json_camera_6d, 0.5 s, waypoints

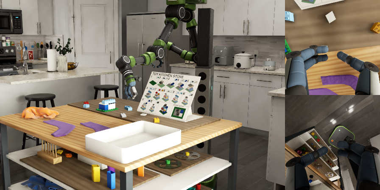R 123 -244 3095, 0 98 17, 94 -6 33, 21, tips 0 -19 129, 12 18 131, -12 18 131. L -69 24 2175, 8 96 29, 51 21 -84, 20, tips 0 19 129, 12 -18 130, -12 -17 130. Base. Camera 1410, 0 -98 -18
{"right": {"position": [0.123, -0.244, 3.095], "rotation": [-0.331, -0.165, 0.929, 0.944, -0.059, 0.326], "gripper": 0.021, "thumb": [0.000, -0.019, 0.129], "index": [0.012, 0.018, 0.131], "middle": [-0.012, 0.018, 0.131]}, "left": {"position": [-0.069, 0.024, 2.175], "rotation": [0.859, -0.209, 0.467, 0.506, 0.211, -0.837], "gripper": 0.020, "thumb": [0.000, 0.019, 0.129], "index": [0.012, -0.018, 0.130], "middle": [-0.012, -0.017, 0.130]}, "base": [0.000, 0.000, 0.000]}

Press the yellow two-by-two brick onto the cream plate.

{"right": {"position": [0.123, -0.244, 3.095], "rotation": [-0.331, -0.165, 0.929, 0.944, -0.059, 0.326], "gripper": 0.021, "thumb": [0.000, -0.019, 0.129], "index": [0.012, 0.018, 0.130], "middle": [-0.012, 0.018, 0.131]}, "left": {"position": [0.071, 0.094, 2.080], "rotation": [0.982, -0.062, 0.176, 0.186, 0.227, -0.956], "gripper": 0.020, "thumb": [0.000, 0.018, 0.129], "index": [0.012, -0.018, 0.130], "middle": [-0.012, -0.017, 0.130]}, "base": [0.000, 0.000, 0.000]}
